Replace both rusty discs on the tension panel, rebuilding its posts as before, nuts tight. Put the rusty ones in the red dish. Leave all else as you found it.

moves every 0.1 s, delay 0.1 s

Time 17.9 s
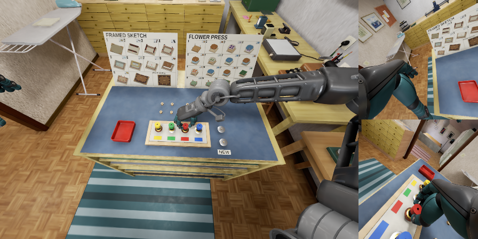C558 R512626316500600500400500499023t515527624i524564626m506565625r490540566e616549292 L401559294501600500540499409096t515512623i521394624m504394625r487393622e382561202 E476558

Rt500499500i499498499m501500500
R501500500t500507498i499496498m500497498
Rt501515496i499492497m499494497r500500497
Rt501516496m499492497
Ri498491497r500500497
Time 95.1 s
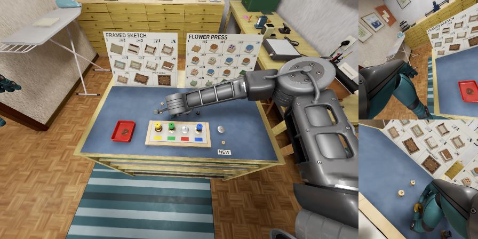C558 R494642347501600500485500599013t517526607i517565608m506544574r490540566e580557307 L401559294501600500540499409096t515512623i521394624m504394625r487393622e382561202 E476558

Rt500501498i501497498m500500499r500500499
Rt500502498m500500497r500500497
R500499500t500504499i500496498
R500496500m500500497r500500497
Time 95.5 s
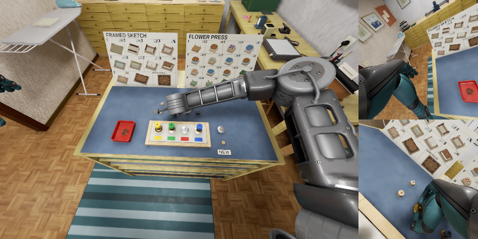C558 R494642347501600500485500599014t517526606i518565608m506544572r490540564e580557307 L401559294501600500540499409096t515512623i521394624m504394625r487393622e382561202 E476558

R500492500i501495498m500500497r500500497
R500487500m500500497
R501484498m500500497r500500497
R503481495
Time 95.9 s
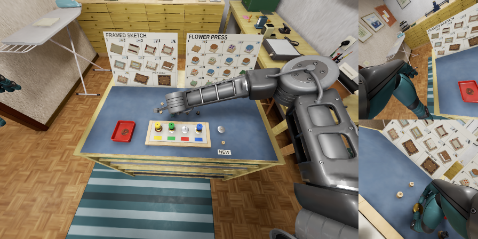C558 R494639347501600500485500599013t517526607i518565608m506544569r490540561e581556306 L401559294501600500540499409096t515512623i521394624m504394625r487393622e382561202 E476558

R506481489t500502498m500500497r500501498
R511482481
R517484473e520487493
R521486466r500501499
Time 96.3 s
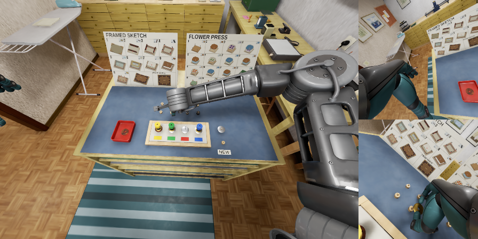C558 R497631341501600500485500599013t518527607i518565608m506544565r490541558e588551304 L401559294501600500540499409096t515512623i521394624m504394625r487393622e382561202 E476558

R523489462
R524492461
R522494464
R519497469
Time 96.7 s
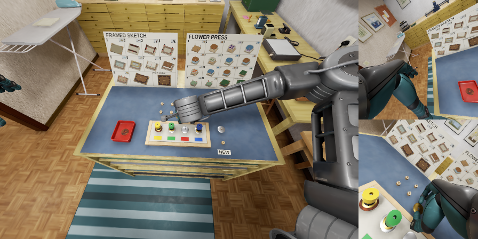C558 R507627325500600500485500599013t518527607i518565608m506544565r490542557e598548300 L401559294501600500540499409096t515512623i521394624m504394625r487393622e382561202 E476558

R514500477
R509503485e506498497
R504504492
hold
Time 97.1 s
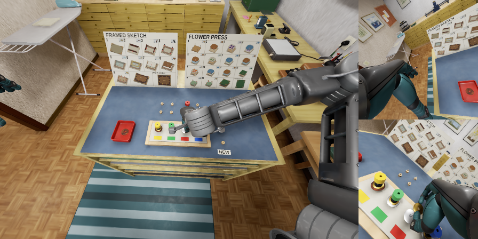C558 R512627317500600500485500599013t518527607i518565608m506544565r490542557e601548299 L401559294501600500540499409096t515512623i521394624m504394625r487393622e382561202 E476558

hold
hold
R500502500
R500503500
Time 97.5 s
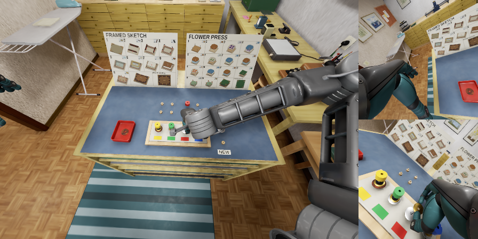C558 R512627316501600500485500599013t518527607i518565608m506544565r490542557e601548299 L401559294501600500540499409096t515512623i521394624m504394625r487393622e382561202 E476558

R500505500
R500506501
R500510500
R500513500
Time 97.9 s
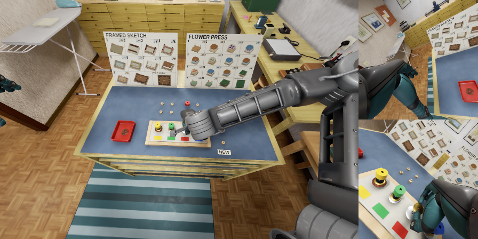C558 R512629316501600500485500599013t518527607i518565608m506544565r490542557e601549300 L401559294501600500540499409096t515512623i521394624m504394625r487393622e382561202 E476558

R500515500
R500514500
R500512500
R500509500
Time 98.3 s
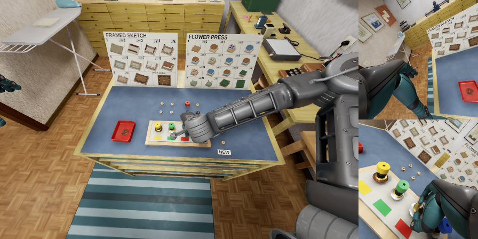C558 R512636316501600500485500599013t518527607i518565608m506544565r490542557e599552301 L401559294501600500540499409096t515512623i521394624m504394625r487393622e382561202 E476558

hold
R500501500
hold
hold
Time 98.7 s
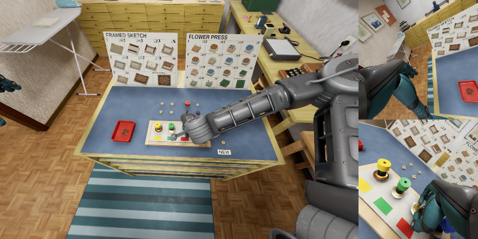C558 R512637316501600500485500599013t518527607i518565608m506544565r490542557e599553301 L401559294501600500540499409096t515512623i521394624m504394625r487393622e382561202 E476558

Rt499501499i500497499
R500499500t500501500i500499500
R500498500t500498500i500502500
R500496500
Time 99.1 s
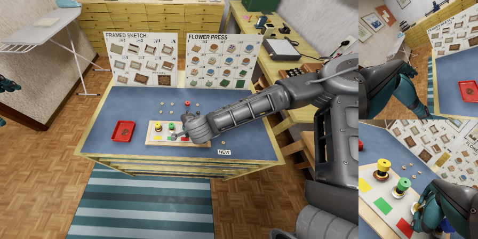C558 R512637316501600500485500599013t517527607i518565608m506544565r490542557e599552301 L401559294501600500540499409096t515512623i521394624m504394625r487393622e382561202 E476558

R500492500
R500487500i500502500
R499484500t500501500m500499504r500499504
R500484500m500500506r500499505
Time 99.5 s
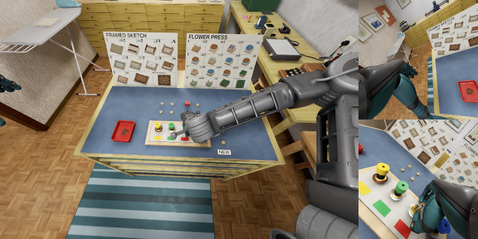C558 R512633316501600500486500599016t517525607i518568608m506544565r490542557e600551301 L401559294501600500540499409096t515512623i521394624m504394625r487393622e382561202 E476558

R500485500m500500506r500499506
R500486500i499500500m500500505r500499505
R502489503
R505493507m500500502
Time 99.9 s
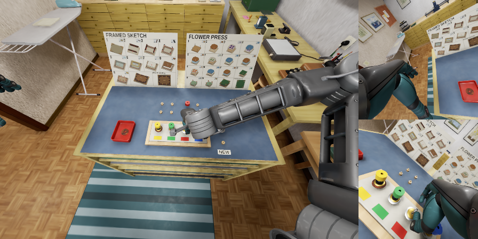C558 R512626317501600500485500599015t518526607i517568608m506543573r490540565e602549299 L401559294501600500540499409096t515512623i521394624m504394625r487393622e382561202 E476558

R510497515r500500501e512499495
R515500522m500500501
R520503530
R523507534e525517492
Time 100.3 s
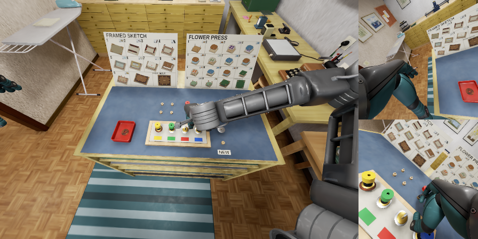C558 R518626325501600500486500599015t518526607i517568608m506543574r490540566e609550296 L401560294501600500540499409096t515512623i521394624m504394625r487393622e382561202 E476558

R524510537e523522493
R524512536
R522514533
R518516527e511514496
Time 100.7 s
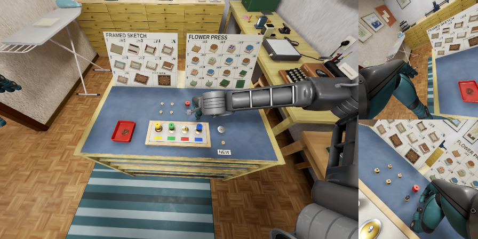C558 R528631339501600499485501599015t518526607i517568608m506543574r490540566e617558294 L401559294501600500540499409096t515512623i521394624m504394625r487393622e382561202 E476558

R513518518e508516498
R507518510e504513500
R503517505
R500515502
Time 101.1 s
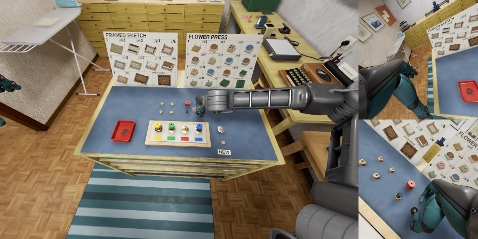C558 R532638345501600500485501599015t518526607i517568608m506543574r490540566e618563293 L401559294501600500540499409096t515512623i521394624m504394625r487393622e382561202 E476558

R500513499
R500510499
R500506500
hold
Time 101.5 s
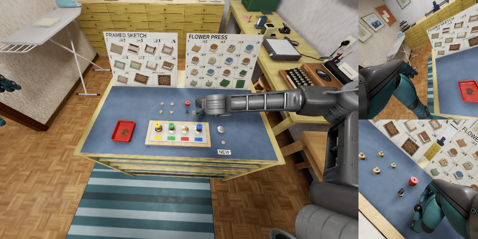C558 R532642345501600500485500599015t518526607i517568608m506543574r490540566e618564294 L401559294501600500540499409096t515512623i521394624m504394625r487393622e382561202 E476558

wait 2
Rt500505500i501495500
hold
Ri501495500
Ri500495500
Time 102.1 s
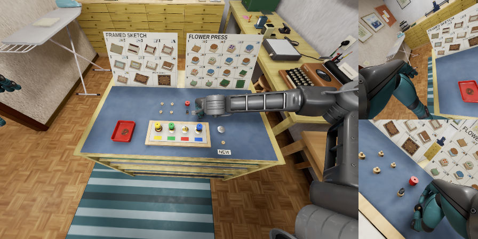C558 R532642345501600500485500599010t518529607i518565608m506543574r490540566e618564294 L401559294501600500540499409096t515512623i521394624m504394625r487393622e382561202 E476558

Rt500501500i500495500
Rt500502500i500495500
Rt500500499i500499499
Rt500502498i501497498m500500497r500500497
